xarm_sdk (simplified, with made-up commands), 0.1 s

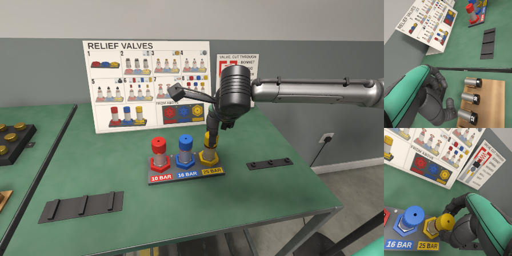R 473 -240 102, 0 2 -100, 88 -48 -1, 30, tips 14 24 124, 24 69 125, 6 69 125, -10 42 56, -22 42 51. L 521 361 152, 0 0 -100, -51 86 0, 13, tips 17 -27 107, 17 -67 108, 6 -43 74, -10 -41 66, -22 -40 59. Base. Head -22 31. Camera 149 -34 435, 71 -32 -63, -37 -93 6
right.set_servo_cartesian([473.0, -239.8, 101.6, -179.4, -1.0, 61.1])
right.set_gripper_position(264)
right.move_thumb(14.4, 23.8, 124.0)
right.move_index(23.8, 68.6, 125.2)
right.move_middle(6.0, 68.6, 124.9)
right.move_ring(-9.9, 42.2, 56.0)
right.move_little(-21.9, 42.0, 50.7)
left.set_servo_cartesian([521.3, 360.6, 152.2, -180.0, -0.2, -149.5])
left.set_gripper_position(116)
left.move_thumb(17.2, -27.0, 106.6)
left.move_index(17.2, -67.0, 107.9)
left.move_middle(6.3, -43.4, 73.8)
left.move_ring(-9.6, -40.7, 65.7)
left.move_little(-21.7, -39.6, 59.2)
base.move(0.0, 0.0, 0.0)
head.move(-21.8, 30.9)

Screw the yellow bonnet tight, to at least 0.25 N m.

right.set_servo_cartesian([472.4, -239.5, 101.4, -179.5, -0.6, 34.6])
right.set_gripper_position(134)
right.move_thumb(18.0, 45.0, 118.0)
right.move_index(22.0, 57.5, 122.3)
right.move_middle(5.9, 57.3, 121.1)
right.move_ring(-10.4, 41.7, 56.6)
right.move_little(-21.5, 42.0, 50.5)
left.set_servo_cartesian([521.3, 360.7, 152.2, -180.0, -0.2, -149.5])
left.move_index(17.0, -66.8, 107.9)
left.move_middle(6.3, -43.6, 73.2)
left.move_ring(-9.6, -40.7, 65.2)
left.move_little(-21.5, -39.6, 59.3)
base.move(0.0, 0.2, 0.0)
head.move(-21.7, 30.9)
